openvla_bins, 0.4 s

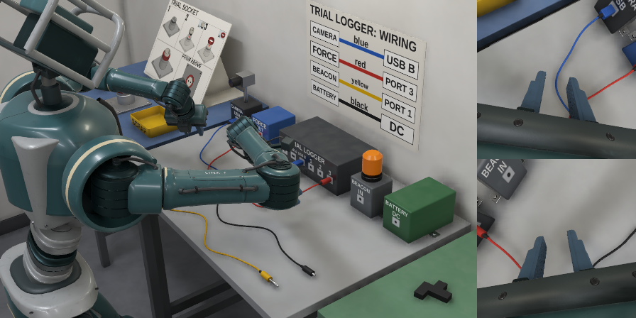R 138 90 1699, 62 73 28, -22 50 -84, 31. L -129 -81 2014, 16 42 89, 98 4 -20, 31. Base. Camera 1006, -6 -87 -49

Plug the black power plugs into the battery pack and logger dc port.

128 163 66 132 176 157 71 100 153 88 122 81 100 71 128 128 128
